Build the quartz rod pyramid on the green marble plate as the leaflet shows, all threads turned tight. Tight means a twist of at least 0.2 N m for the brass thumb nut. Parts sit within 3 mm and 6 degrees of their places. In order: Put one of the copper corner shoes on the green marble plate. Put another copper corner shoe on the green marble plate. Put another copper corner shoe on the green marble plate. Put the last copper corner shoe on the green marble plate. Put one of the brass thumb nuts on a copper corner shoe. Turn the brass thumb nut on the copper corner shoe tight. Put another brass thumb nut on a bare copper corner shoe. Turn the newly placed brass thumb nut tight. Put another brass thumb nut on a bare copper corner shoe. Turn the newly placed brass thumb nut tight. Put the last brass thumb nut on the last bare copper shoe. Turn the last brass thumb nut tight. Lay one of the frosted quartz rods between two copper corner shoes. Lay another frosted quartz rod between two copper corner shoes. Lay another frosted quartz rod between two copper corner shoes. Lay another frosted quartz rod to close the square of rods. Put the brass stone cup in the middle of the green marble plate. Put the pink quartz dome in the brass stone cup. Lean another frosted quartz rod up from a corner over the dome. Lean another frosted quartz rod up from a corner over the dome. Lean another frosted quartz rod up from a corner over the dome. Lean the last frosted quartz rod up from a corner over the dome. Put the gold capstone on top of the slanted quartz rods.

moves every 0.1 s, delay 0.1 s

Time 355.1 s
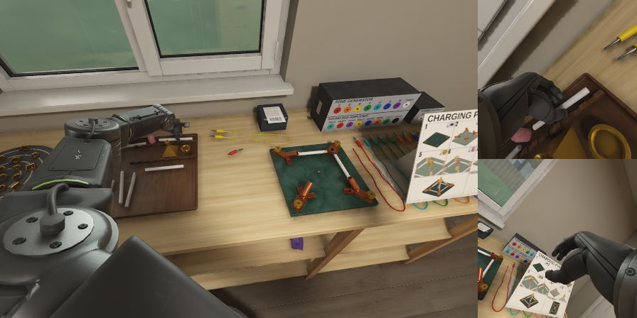C549 R624570289508577564510436576028t513519605i520559605m505560605r492534555l482533550e617557168 L437656417500600500511500401018t512475604i520445606m505445605r492466556l482467550e427580327 E532548

L500507499t500497500i500506500m500505500
L500506499
Lt500498501i500506500m500505500
L500501498t500502501i500506500m500505500
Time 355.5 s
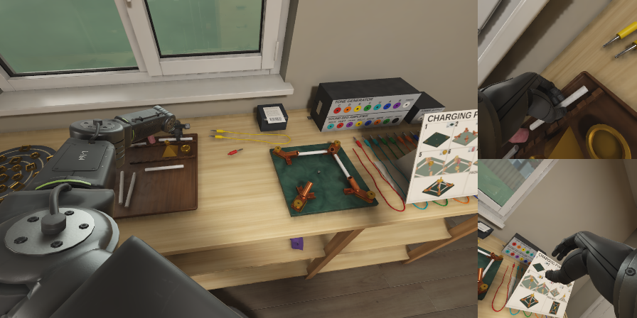C549 R624570289508577564510436576028t513519605i520559605m505560605r492534555l482533550e617557168 L437658417500600500510500401010t513472604i520450606m506449605r492466556l482467550e429582327 E532548

L500501498t500499499i500502499m500501499l500500499
Lt501494498i499504498m499502499r500500498l500500498
Lt501493498m499502498l501500498
L500500498t501492498i499505498m500504498r500500497l501500498
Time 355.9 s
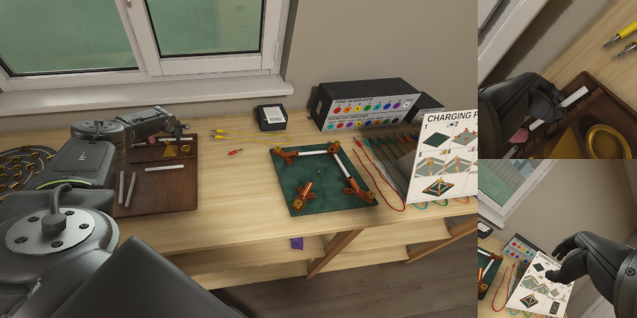C549 R624570289508577564510436576028t513519605i520559605m505560605r492534555l482533550e616557168 L437658418500600500511500401008t512472604i520451606m506450605r492466556l482467550e429582328 E532548

L500496498m500504499l501499498
L499490499
L499483499t501494498r500500498l500500498
L499478499
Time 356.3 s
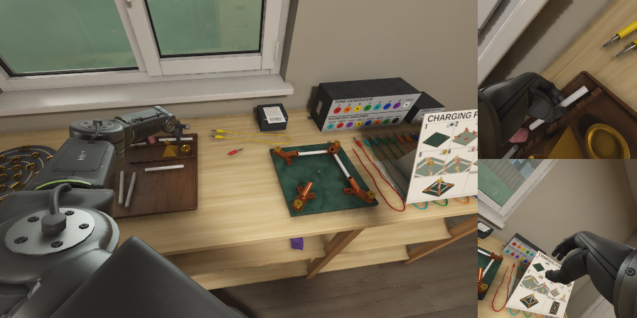C549 R624570289508577564510436576028t513519605i520559605m505560605r492534555l482533550e617557168 L437658417500600500511500401007t512471604i520452605m505451605r492466553l483467547e428581327 E532548

L500482499
Lt501493498r500500498l500500498
hold
L500498499
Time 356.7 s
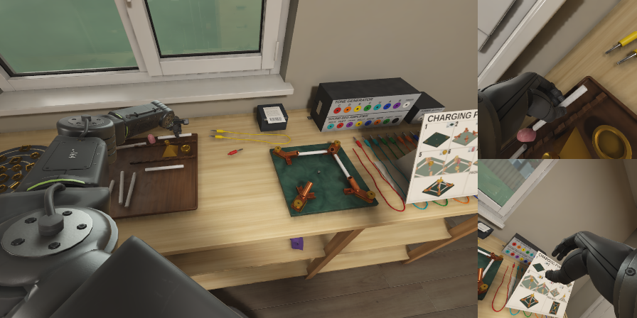C549 R624570289508577564510436576028t513519605i520559605m505560605r492534555l482533550e617557168 L437652418500600500511500401007t513472604i520452605m505451605r492466551l482467546e425578327 E532548

hold
Lr500499499l500499499
L501498498501501500500
L505495496
L511491493501503500500
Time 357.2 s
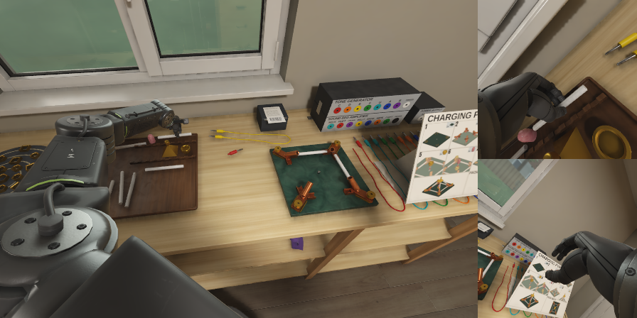C549 R624570289508577564510436576028t513519605i520559605m505560605r492534555l482533550e617557168 L437652417500600500510500400007t513472604i520452605m505451605r492465549l482466544e424578326 E532548

L522489488500507500500r500499499e490489498
L533489482500513500500
L546490476500518500500
L556491470500522500500
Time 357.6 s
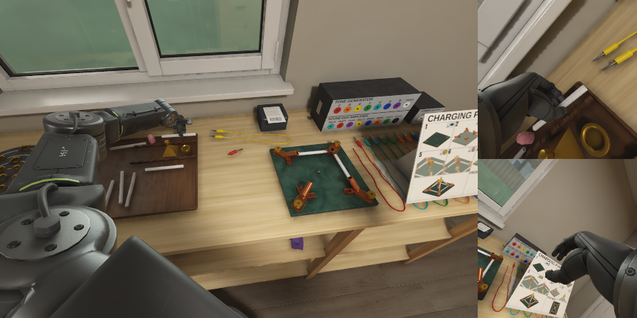C549 R624570289508577564510436576028t513519605i520559605m505560605r492534555l482533550e617557168 L444649414500600501502501400007t513472604i520452605m505451605r492465548l482466544e422575326 E532548

L562492467501524500500
L565494466501526500500
L566495466501526500500
L567496466500527499500e507498505
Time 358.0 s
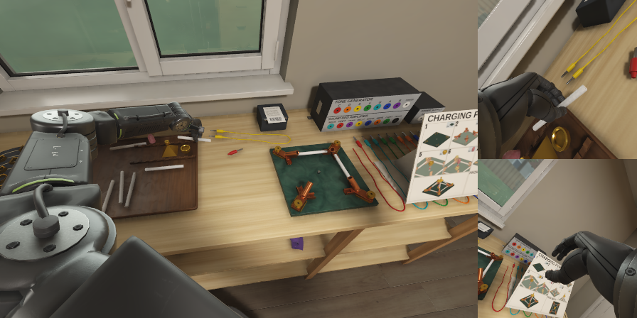C549 R624570289508577564510436576028t513519605i520559605m505560605r492534555l482533550e617557168 L463647405499600502477502403007t513472604i520452605m505451605r492465548l482466544e418573324 E532548

L567497465500527500500
L567498465500527500500
L567499465500526500500
L567499466500526500500
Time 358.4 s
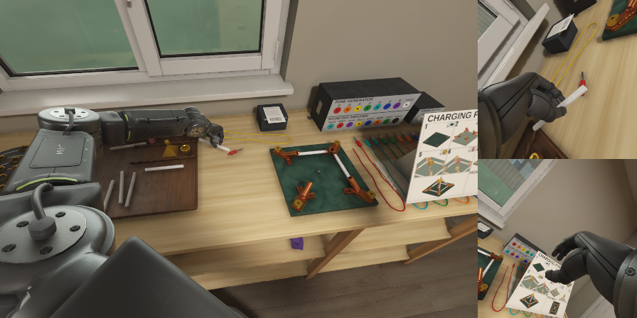C549 R624570289508577564510436576028t513519605i520559605m505560605r492534555l482533550e617557168 L483647395499600502450502413007t513472604i520452605m505451605r492465548l482466544e421573326 E532548

L566500466500526500500
L566500466501526500500
L566500466501526500500
L566500466501526500500e535505513
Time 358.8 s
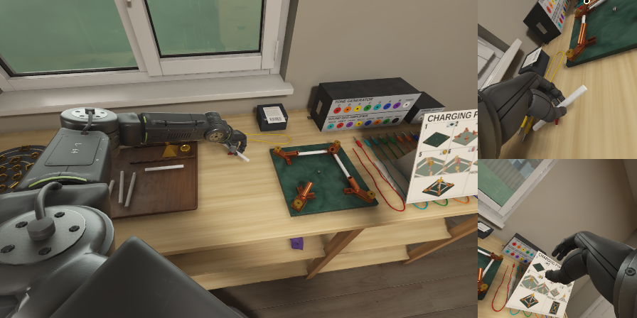C549 R624570289508577564510436576028t513519605i520559605m505560605r492534555l482533550e616557168 L504647384499600503429502430007t513472604i520452605m505451605r492465548l482466544e427576329 E532548

L566501466500526500500e540504513
L566502466500526500500e543504512
L566502466501526501500
L565503467501525501500
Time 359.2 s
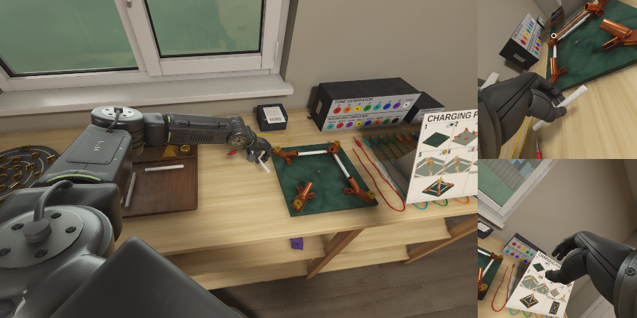C549 R624570289508577564510436576028t513519605i520559605m505560605r492534555l482533550e616557168 L524648374500600503412501453007t513472604i520452605m505451605r492465548l482466544e439577333 E532548

L561502469501524501500
L554503473500521500500
L544503478500517500500
L535503482500513500500
